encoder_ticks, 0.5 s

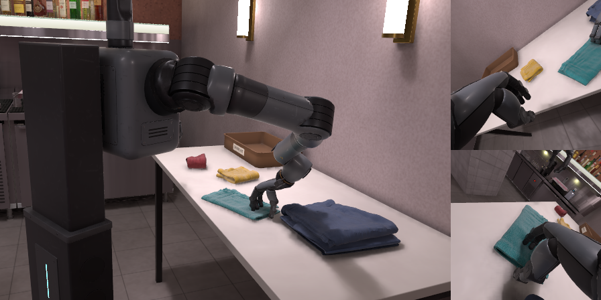R joints 60 54 -86 88 120 -35 -66, 536 -119 818, 1 7 -100, 8 99 7, 56, tips 17 10 123, 27 82 125, 6 82 125, -16 83 121. L joints -7 62 -5 131 47 -65 24, 491 308 993, 0 0 -100, -97 25 0, 26, tips 17 -26 124, 25 -68 125, 6 -68 125, -14 -68 121. Torso joints 729. Base. Camera -556 -853 1367, 74 62 -25, 65 -76 4
2728,2660,1073,3046,3415,1652,1297,56,17,10,123,27,82,125,6,82,125,-16,83,121,1971,2758,1989,3534,2585,1311,2317,26,17,-26,124,25,-68,125,6,-68,125,-14,-68,121,729,0,0,2048

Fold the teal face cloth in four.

2716,2656,1082,3035,3423,1648,1281,16,18,40,119,25,65,122,6,70,123,-15,73,121,1973,2758,1988,3533,2584,1310,2318,25,17,-26,124,25,-68,125,6,-68,125,-14,-68,121,728,0,0,2048
